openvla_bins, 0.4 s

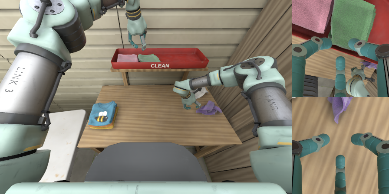R 339 60 705, 59 48 65, -11 84 -52, 41, tips 0 -29 147, 25 14 147, -25 14 147. L -29 -296 556, 13 35 93, 50 -83 25, 32, tips 0 24 147, 21 -12 147, -21 -12 147. Base. Head 0 48. Camera 700, 0 -66 -75

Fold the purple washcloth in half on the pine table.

146 141 149 116 128 106 78 128 127 128 128 128 128 128 128 128 128 128 128 128 128 128 59 128 128 128 128 128 128 128 128 128 128 128 128 128 128
